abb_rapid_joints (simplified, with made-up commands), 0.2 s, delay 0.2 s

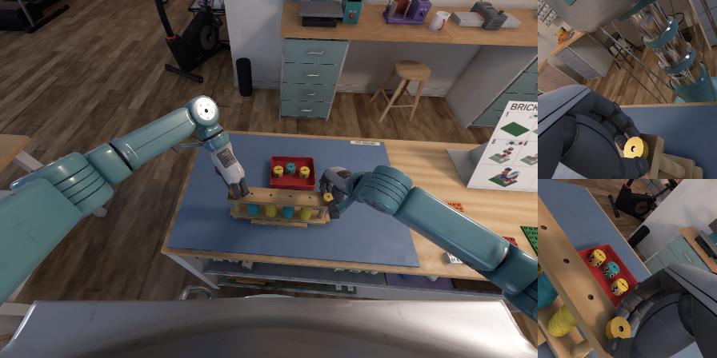R joints 22 42 -47 123 18 -74 44, 400 -167 158, -1 0 -100, 97 23 -1, 18, tips 14 29 124, 24 63 125, 6 61 125. L joints 59 20 -67 66 94 -91 -98, 422 97 158, 0 -1 -100, 74 67 -1, 19, tips 15 -30 124, 23 -65 125, 5 -63 125. Torso joints 442. Base. Head 0 56. Camera 102 -1 686, 56 0 -83, 0 -100 0
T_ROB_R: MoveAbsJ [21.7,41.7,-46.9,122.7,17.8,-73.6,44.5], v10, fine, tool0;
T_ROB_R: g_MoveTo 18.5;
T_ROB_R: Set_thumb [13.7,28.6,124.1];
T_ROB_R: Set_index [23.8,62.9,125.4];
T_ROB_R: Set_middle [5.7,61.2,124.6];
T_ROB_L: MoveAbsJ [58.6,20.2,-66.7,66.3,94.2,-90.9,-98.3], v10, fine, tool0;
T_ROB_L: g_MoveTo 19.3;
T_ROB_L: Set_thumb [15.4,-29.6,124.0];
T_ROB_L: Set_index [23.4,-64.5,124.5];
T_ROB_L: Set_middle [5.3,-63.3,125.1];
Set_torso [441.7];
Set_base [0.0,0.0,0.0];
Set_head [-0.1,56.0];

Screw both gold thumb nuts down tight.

T_ROB_R: MoveAbsJ [19.5,18.9,-44.6,115.9,-11.8,-108.9,76.9], v500, fine, tool0;
T_ROB_R: g_MoveTo 3.8;
T_ROB_R: Set_thumb [16.7,38.0,121.6];
T_ROB_R: Set_index [22.8,57.9,124.0];
T_ROB_R: Set_middle [5.7,58.2,123.6];
T_ROB_L: MoveAbsJ [68.9,5.1,-84.3,49.2,91.8,-107.5,-142.6], v400, fine, tool0;
T_ROB_L: g_MoveTo 4.4;
T_ROB_L: Set_thumb [14.3,-41.5,120.5];
T_ROB_L: Set_index [22.9,-59.8,123.0];
T_ROB_L: Set_middle [5.4,-56.9,122.5];
Set_base [-0.1,0.0,0.0];
